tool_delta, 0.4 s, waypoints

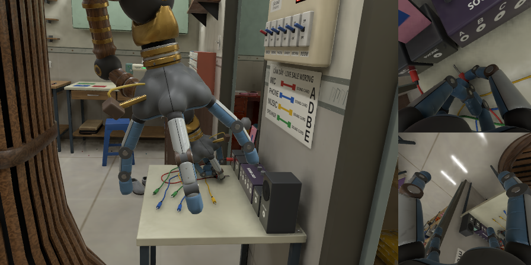R -8 200 487, 25 97 3, -10 0 100, 195, tips 0 -110 179, 109 0 179, 0 109 179, -109 0 179. L 95 461 1068, 51 86 6, 31 -12 -94, 9, tips 0 14 168, -26 0 110, 0 -15 162, 15 0 140. Base. Camera 1248, 1 26 96, 100 -4 0

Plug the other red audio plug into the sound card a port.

R500500500t500500500i500500500m500500500r500500500 L499498503501500500491t500482489i501500504m499511491r507500488 B500500500
